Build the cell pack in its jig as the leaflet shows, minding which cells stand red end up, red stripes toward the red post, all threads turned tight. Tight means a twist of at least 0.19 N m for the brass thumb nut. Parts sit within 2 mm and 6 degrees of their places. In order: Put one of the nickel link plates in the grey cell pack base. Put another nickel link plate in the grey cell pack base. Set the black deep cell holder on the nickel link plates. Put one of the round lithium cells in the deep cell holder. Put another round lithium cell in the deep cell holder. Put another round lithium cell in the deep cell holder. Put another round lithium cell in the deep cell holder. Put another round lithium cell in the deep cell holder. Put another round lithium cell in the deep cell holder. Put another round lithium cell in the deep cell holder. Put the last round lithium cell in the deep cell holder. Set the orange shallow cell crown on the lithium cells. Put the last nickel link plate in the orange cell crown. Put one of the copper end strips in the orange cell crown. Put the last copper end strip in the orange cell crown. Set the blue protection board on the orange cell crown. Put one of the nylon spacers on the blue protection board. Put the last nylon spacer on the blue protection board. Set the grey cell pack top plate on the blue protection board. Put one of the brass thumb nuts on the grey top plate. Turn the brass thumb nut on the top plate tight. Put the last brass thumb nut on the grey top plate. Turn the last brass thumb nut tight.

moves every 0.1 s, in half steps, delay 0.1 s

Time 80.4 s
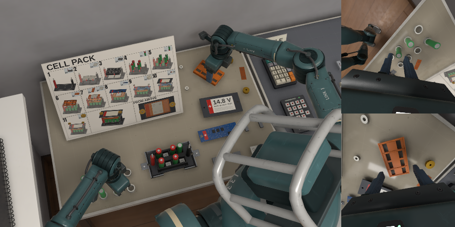C565 R546831449499600500559501580078e602751405 L462818338501600500429500571030e431750270

L497530503
L499534502
L500528500
L501516498
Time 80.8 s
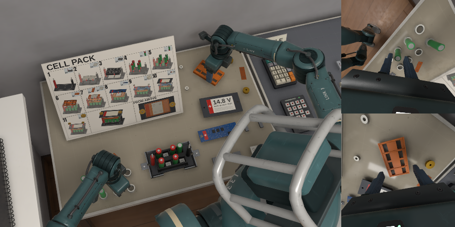C565 R546831449499600500559501580078e602751405 L461825338501600500429501571030e432752272

L500508500
L500502500
hold
L500500500499500502480
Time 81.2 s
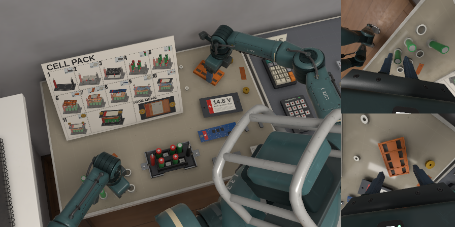C565 R546831449499600500559501580078e602751405 L461826338501600500429501571030e432753272

hold
hold
hold
hold
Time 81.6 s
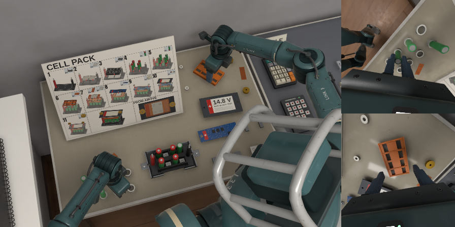C565 R546831449499600500559501580078e602751405 L461826338500600500429501571017e432753272

hold
L500486500
L504472501
L519456505500506500500
L541450510500512500500e495488519
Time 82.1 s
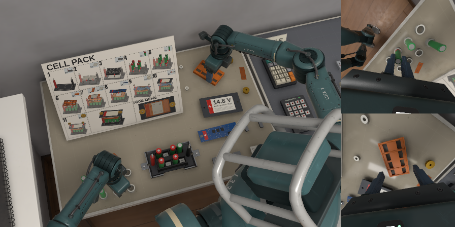C565 R546831449499600500559501580078e602751405 L462822338500600500430500571017e431752272

L570454516500518500500e498496547
L592466520500524500500
L602472526500526500500
L600472532500526500500
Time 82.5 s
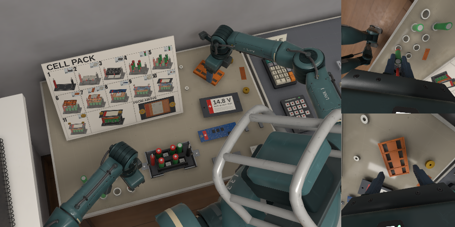C565 R546831449499600500559501580078e602751405 L478813342500600500441500581017e432753286

L598472541500524500500
L592474549500524500500
L587474558500526500500
L583474562500526500500
